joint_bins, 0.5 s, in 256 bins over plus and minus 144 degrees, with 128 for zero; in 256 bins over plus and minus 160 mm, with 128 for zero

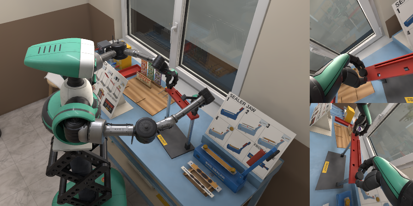R joints 91 14 -67 44 102 -80 -55, 618 -31 323, 0 1 -100, 12 99 1, 26, tips 15 27 125, 23 68 125, 6 68 125, -10 40 66, -21 39 59. L joints 88 47 -74 107 52 -102 85, 536 206 322, 0 -1 -100, -82 -57 0, 25, tips 15 -27 125, 24 -68 126, 6 -67 126, -10 -40 66, -21 -39 60. Torso joints 296. Base. Camera 202 -1042 1317, 14 73 -66, 99 -15 4

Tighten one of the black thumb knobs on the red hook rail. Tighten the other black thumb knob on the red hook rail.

131 139 117 154 109 143 185 21 129 138 125 127 124 127 128 124 127 128 128 125 127 129 127 125 139 131 130 141 153 87 20 130 114 123 127 134 126 128 134 126 128 128 126 129 128 126 128 128 128 128
